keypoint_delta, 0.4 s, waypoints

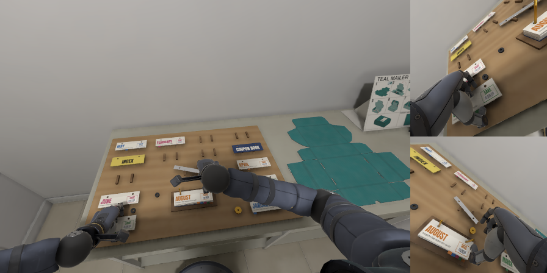R -8 577 307, -3 100 -1, -13 1 99, 37, tips 15 11 113, 15 82 114, 6 43 74, -10 41 65, -22 39 59. L -311 671 179, 1 100 0, 13 0 -99, 33, tips 16 -13 110, 16 -80 111, 6 -43 74, -10 -40 66, -22 -39 59. Base. Camera 1550, 0 73 68, 100 0 0

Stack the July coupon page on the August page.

R581511549503501506504500497t500500500i500500500m500500500r500500499l500500500 L500507500499500510501499492t500494496i500506497m500500500r500500500l500500500 B500500500
